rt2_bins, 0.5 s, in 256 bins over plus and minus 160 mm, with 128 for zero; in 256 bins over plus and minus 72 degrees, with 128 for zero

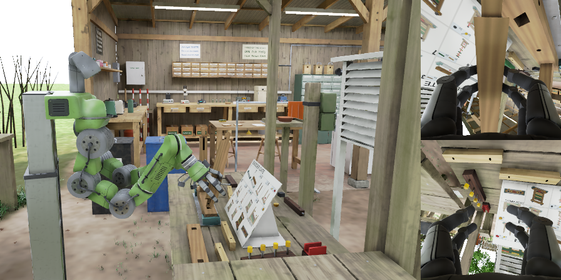R 501 -397 931, 57 -34 -75, 27 94 -22, 56, tips 19 -35 146, 18 36 146, -18 36 146, -18 -36 146. L 611 -117 891, 79 24 -56, -44 86 -25, 32, tips 19 23 145, 18 -25 146, -18 -25 146, -18 23 145. Base. Camera 1 -1515 1364, 38 91 -18, 92 -38 1

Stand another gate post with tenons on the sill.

0 128 128 128 128 128 128 142 128 128 128 128 128 128 128 128 128 128 128 128 121 137 134 143 106 102 219 128 128 128 128 128 128 128 128 128 128 128 128 128 128 128
